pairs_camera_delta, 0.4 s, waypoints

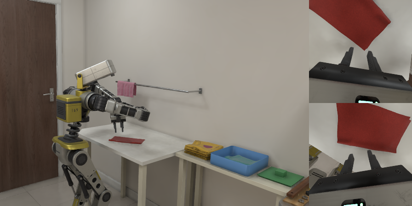R -273 213 2121, 5 98 17, 98 -8 19, 41. L -301 191 2253, 3 98 18, -98 7 -19, 42. Base. Camera 649, 4 -99 -16

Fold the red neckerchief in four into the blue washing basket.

R: position x=-40 y=+19 z=+22 rotation rx=-0.6 ry=+19.4 rz=+7.0 grip=+3 | L: position x=+5 y=+23 z=+5 rotation rx=-1.0 ry=+19.3 rz=+6.6 | base forward=+0 left=+0 turn_left=+0.0
